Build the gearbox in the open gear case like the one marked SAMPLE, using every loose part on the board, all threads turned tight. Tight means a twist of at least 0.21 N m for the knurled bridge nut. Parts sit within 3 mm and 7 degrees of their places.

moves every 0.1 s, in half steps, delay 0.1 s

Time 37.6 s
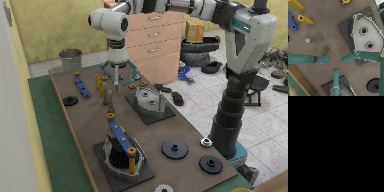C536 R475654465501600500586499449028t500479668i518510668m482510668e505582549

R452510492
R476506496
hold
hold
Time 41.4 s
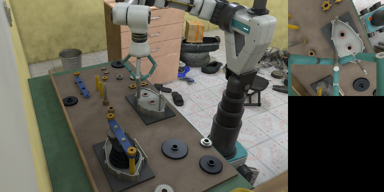C536 R504648470499600500585501448012t500488666i511506667m489506667e505575560

R560502509
R538502505
hold
hold
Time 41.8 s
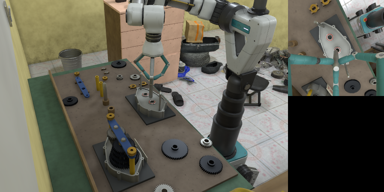C536 R513648472500600500585500448012t500488666i511506667m489506667e505575560

hold
R504496498
hold
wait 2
R502510496
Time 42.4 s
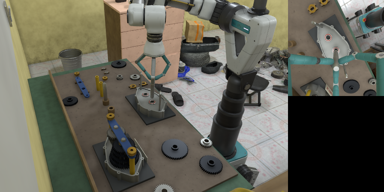C536 R514648472500600500585500448012t500488666i511506667m489506667e505575560

R504522494
R504528494
R504524496
R504520500t500503499i495496497m506498497
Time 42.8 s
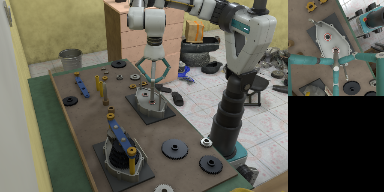C536 R514653471500600500585500448012t500488666i511506667m489506667e504577560

R504520500
R502524502
R500528502
R500528502
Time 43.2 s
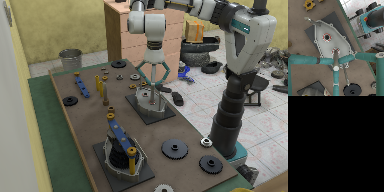C536 R514657472500600500585500448012t500487667i512506667m489507667e504579560

R502522502
R502512500
hold
hold
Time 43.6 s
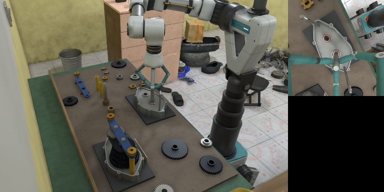C536 R514660472500600500585500448012t500487667i512506667m489507667e503581560

hold
Rt500503499i495498498m504497498
Rt500501499i498499499m501499499
Rt500499500i501500500m500501500
Rt500498500i501500500m499501500
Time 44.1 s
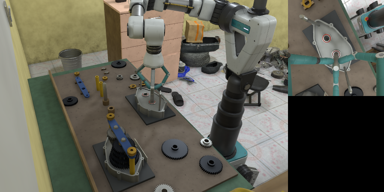C536 R513660472500600500585500448013t500487667i512506667m488506667e503581560

Rt500498500i502501500m499501500
Rt500498500i502501500m498501500
Rt500496500i503502500m497502500
hold
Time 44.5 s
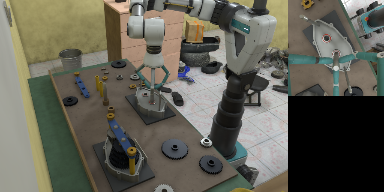C536 R513660472500600500585500448018t500484667i514507667m487508667e503581560

Rm498501500
Ri501501500
Ri501501500m499500500
R502488498
R502474498t500499500i500501500
R502456498
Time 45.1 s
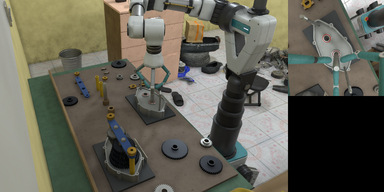C536 R513660472500600500585500448025t500481667i517509667m484509667e504580560

R504446500
R504448500
R504460500e504480504
Re504484502
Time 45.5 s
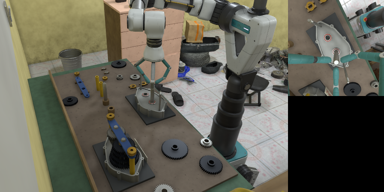C536 R514652472500600500585500448025t500480667i517510667m484509667e504576560

R502488498
hold
hold
hold
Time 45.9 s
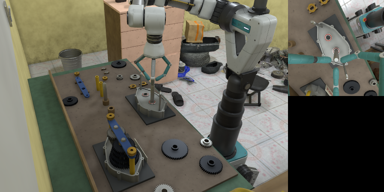C536 R513650472500600500585500448025t500480667i517510667m484509667e505575560

hold
R486496503t500499500i501501500m498501500
R463494505
R433496511
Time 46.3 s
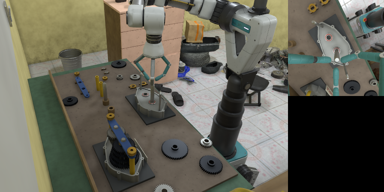C536 R511649472500600500585500448027t500480667i517510667m482510667e505575561

R409500513
R392504516
R384506517
R380508519
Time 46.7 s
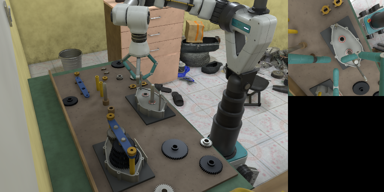C536 R494650475501600500585499448028t500479667i518510667m482510667e504577563

R380510519
R382510519
R386510517
R401510514
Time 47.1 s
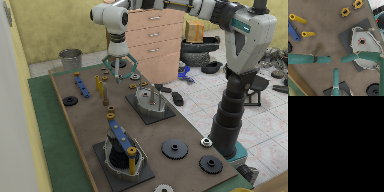C536 R473652478501600500585499448028t500479667i518510667m482510667e503580562

R417512514
R439512509
R460510505
R480506502
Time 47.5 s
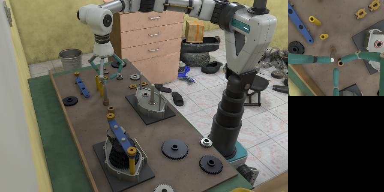C536 R461655480501600500585499448028t500479667i518510667m482510667e503583559

hold
hold
hold
R504512498
R504526496
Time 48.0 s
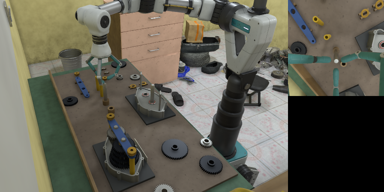C536 R460655480500600500585500448028t500479667i518510667m482510667e503583558

R504542496
R504544496
R504538498
R504526498
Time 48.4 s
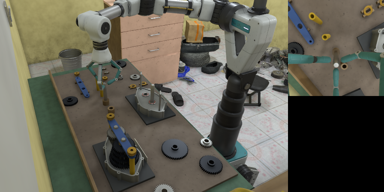C536 R460663480500600500585500448028t500479667i518510667m482510667e503587558

R504514500
R502504498
hold
hold
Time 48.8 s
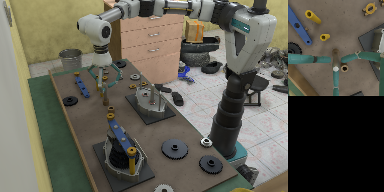C536 R460665480500600500585500448028t500479667i518510667m482510667e503588558

hold
Rt500502500i498498500m502499500
Rt500505500i496497500m504498500
hold
Rt500505500i496498500m504498500
Rt500504500i496498500m504498500
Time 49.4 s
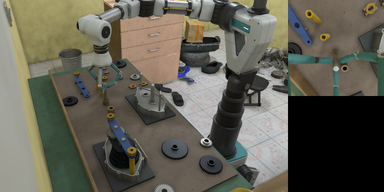C536 R460665480500600500585500448018t500485667i513508667m486508667e503588558

Rt500501500i499499500m501499500
Rt500503498i496498498m503498498
Rt500505497i494496496m506497496
R504496500
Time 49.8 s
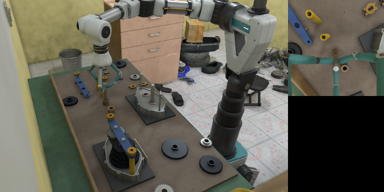C536 R460665480500600500585500448013t500487666i511506667m488507666e503588558

R504484500i494496497m506497497
R504470500t500504498i494497497
R504450498
R508438499
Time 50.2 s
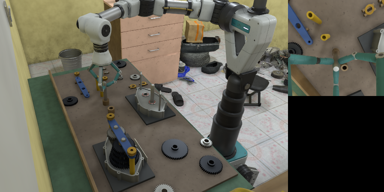C536 R460662480500600500585500448012t500488666i511506667m489507666e503586558

R526436502
R546444506
R575458512
R601468514
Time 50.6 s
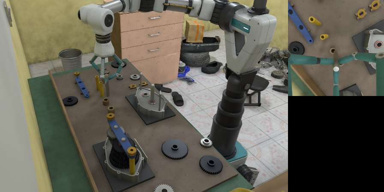C536 R466653481500600500585500448012t500488666i511506667m489507666e503581562

R619474515e504474554
R627476518e504478550
R627480518e505480544
R623484518
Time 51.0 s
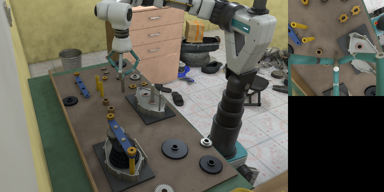C536 R486649484499600500585501448012t500488666i511506667m489507666e504577571

R611490515
R597496514
R573500510
R550502506
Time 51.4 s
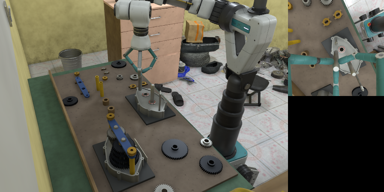C536 R503648486499600500585500448012t500488666i511506667m489507666e505576575

R528500502
hold
hold
hold
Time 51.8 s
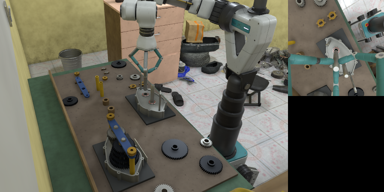C536 R506649487500600500585500448012t500488666i511506667m489507666e505576575

hold
R504510498
R504522498
R504530498
R502526498
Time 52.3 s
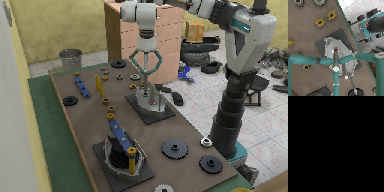C536 R506652487500600500585500448012t500488666i511506667m489507666e504577575

R502522498
R504520498
R502524498
R502528498
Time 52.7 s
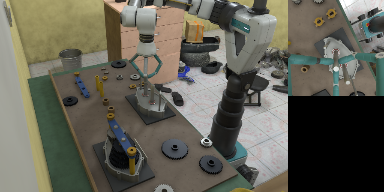C536 R506656487500600500585500448012t500488666i511506667m489507666e504579575

R500526500
R502522500
R502512500
hold
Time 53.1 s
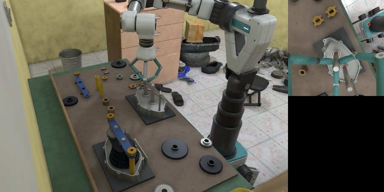C536 R506661487500600500585500448012t500488666i511506667m489507666e503582575

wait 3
Rt500503499i495497498m504498499
Rt500501499i498499499m501499499
Rt500499500i501500500m499500500
Rt500499500i501501500m499501500
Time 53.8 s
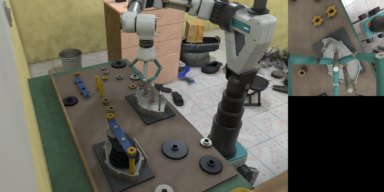C536 R506661487500600500585500448015t500487666i512507667m487507667e503582575

Rt500498500i502501500m499501500
Rt500497500i502501500m498501500
Rt500496500i503502500m497502500
Ri503502500
Rt500498500
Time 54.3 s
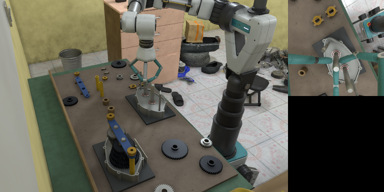C536 R506661487500600500585500448022t500482667i515509667m484509667e503582575

Ri502501500
Rt500499501m499500501
R502486498t500499501
R502472498
R502454498
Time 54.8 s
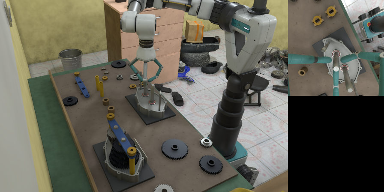C536 R506659487500600500585500448026t500481667i517510667m483509668e503581575

R504444500
R504446500
R504458498
R502476498
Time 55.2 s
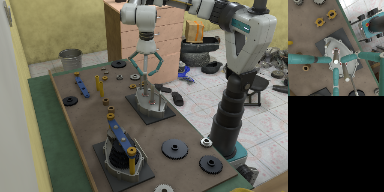C536 R506651487500600500585500448026t500481668i517510667m483509668e504577575

R502488498
hold
hold
hold
R502484498
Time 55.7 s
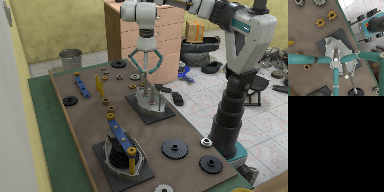C536 R506650487500600500585500448026t500481668i517510667m483509668e504577575

R502470498e504484506
R502462498
R504466500
R504478500
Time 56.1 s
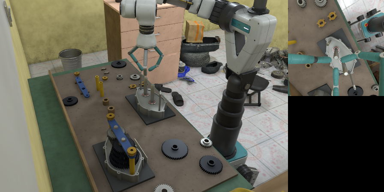C536 R506645487500600500585500448026t500481668i517510667m483509668e505574575

R502488498
hold
hold
hold
Ri500500501
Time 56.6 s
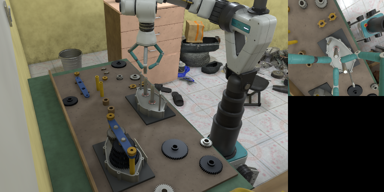C536 R506644487500600500585500448026t500481668i517510667m483509668e505573575

Rt500490510i507504510m493505510
Rt500467526i527516526m473516526
Rt500441530i550529530m449529530
Rt500442519i555532519m445532519
Rt500465506
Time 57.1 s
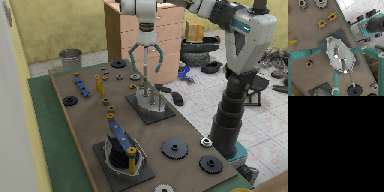C536 R506644487500600500585500448143t500421700i567539700m432539700e505573575

Rt500482500i516509500m484509500
Ri504502500
hold
R502496500t500502500i498499500m502499500
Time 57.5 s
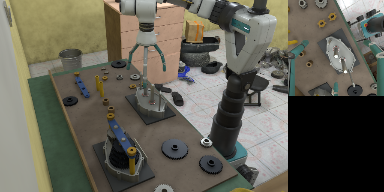C536 R506644487500600500585500448175t500404700i583548700m416548700e505573575

R497490508t500509500i493496500m507496500
R491484517t500511500i490494500m510495500
R479480535t500510499i491494499m509495499
R468484550t500510499i491495499m509495499
R459494563t500511500i490494500m509495500
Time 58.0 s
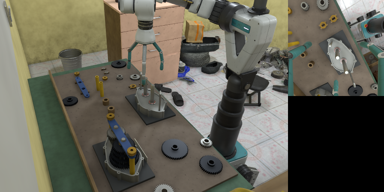C536 R503642490500600500585500448153t500417700i572541700m428542700e506573580

R452506571t500512500i489494500m510494500
R450520574t500512500i489494500m510494500
R450532572t500512500i489494500m510494500
R454544571t500512500i489494500m510494500
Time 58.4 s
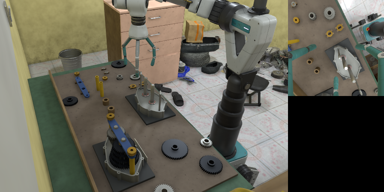C536 R496643501500600500585500448126t500431699i560534699m439535700e507575589

R457550567t500512500i489494500m510494500
R457552567t500512500i489494500m510494500e515526559
R457552567t500512500i489494500m510494500
R455552567t500512500i490494500m510494500
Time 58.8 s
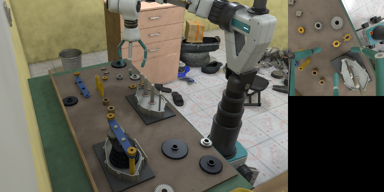C536 R487652514501600500585499448092t500448699i544526699m453527700e509581601

R457552565t500512500i490494500m510494500
R457552565t500512500i490494500m510494500
R457552565t500511500i490494500m510494500
R459550561t500505500i496497500m509495500
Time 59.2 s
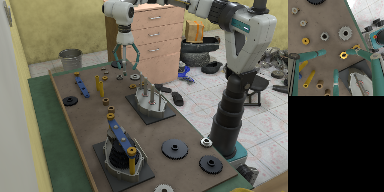C536 R479661525501600500585500448062t500464700i532518699m466520700e512586609

R461546557t500504500i496498500m505498500
R468538548i498499500
R475530540t500507498i492495498m506496498
R482522529t500501500i499500500m501499500
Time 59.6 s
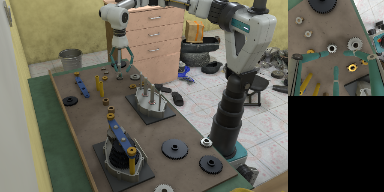C536 R472669535501600500585499448049t500470700i526515699m472516700e514590613

R488514519t500499500
R495506510t500497501m498501501
hold
Ri501500500
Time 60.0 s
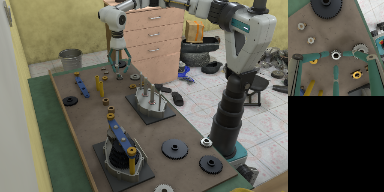C536 R470672538500600500585500448047t500470699i526515699m474515700e514591615

hold
hold
R504516498
R504534496
R504542496
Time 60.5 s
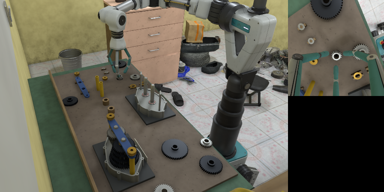C536 R470674538500600500585500448048t500470699i526515699m474515700e514592614

R502536498e498510498
R502520498
R504508500
hold
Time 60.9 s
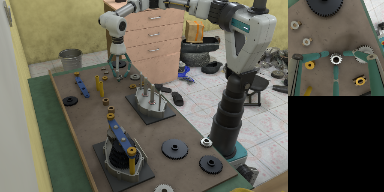C536 R470679538500600500585500448047t500470699i526515699m474515699e514593614

hold
hold
Rt500505500i496497500m505498500
Rt500511500i491495500m510495500
Rt500511500i490494500m510494500
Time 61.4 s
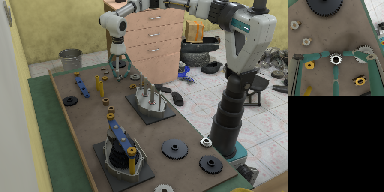C536 R470679538500600500585500448039t500475699i522513699m476513699e514593614

Rt500503499i496498499m505497499
R502500500t500506497i490494496m510494496
Rt500514494i481489492m519490492
Rt500517494i478487491m522488491
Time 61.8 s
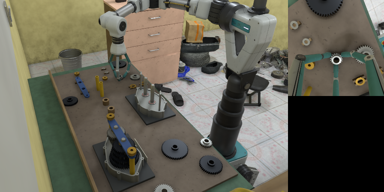C536 R470679538500600500585500448031t500479698i519511699m480511699e514593614

Rm521489492
R502490498t500515496i479486492
R502478496i479487492m520488493
R511458487
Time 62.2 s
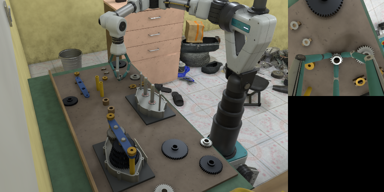C536 R470679538500600500585500448030t500480698i519511698m481511698e514592614

R522436470
R538420449
R552414430
R561412416
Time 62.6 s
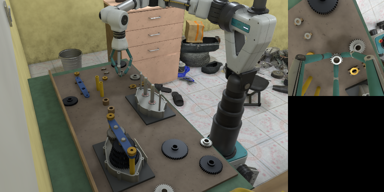C536 R474667531500600500585500448030t500479698i519511698m481511698e513588611

R563412411
R565410409e480454442
R565410411
R565412411
